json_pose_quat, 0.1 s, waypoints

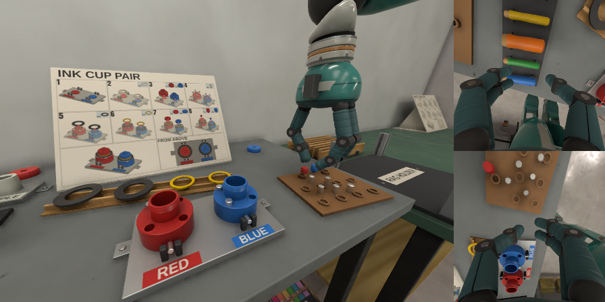R 361 -283 105, -6 -2 -100, -99 -15 6, 17, tips 0 -17 145, 12 16 147, -12 16 146. L 396 248 115, -1 2 -100, 29 -96 -2, 53, tips 0 36 146, 12 -35 146, -12 -35 146. Base. Head -23 20. Camera 193 -37 208, 86 -37 -34, -40 -92 0
{"right": {"position": [0.361, -0.283, 0.105], "rotation": [0.027, 0.759, -0.650, -0.019], "gripper": 0.017, "thumb": [0.000, -0.017, 0.145], "index": [0.012, 0.016, 0.147], "middle": [-0.012, 0.016, 0.146]}, "left": {"position": [0.396, 0.248, 0.115], "rotation": [0.011, -0.989, -0.148, 0.002], "gripper": 0.053, "thumb": [0.000, 0.036, 0.146], "index": [0.012, -0.035, 0.146], "middle": [-0.012, -0.035, 0.146]}, "base": [0.000, 0.000, 0.000], "head": [-0.408, 0.350]}

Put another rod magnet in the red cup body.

{"right": {"position": [0.358, -0.345, 0.088], "rotation": [0.030, 0.775, -0.631, -0.013], "index": [0.012, 0.017, 0.147]}, "left": {"position": [0.396, 0.247, 0.114], "rotation": [0.012, -0.989, -0.146, 0.001], "index": [0.012, -0.036, 0.146]}, "base": [0.000, -0.001, 0.000], "head": [-0.406, 0.350]}
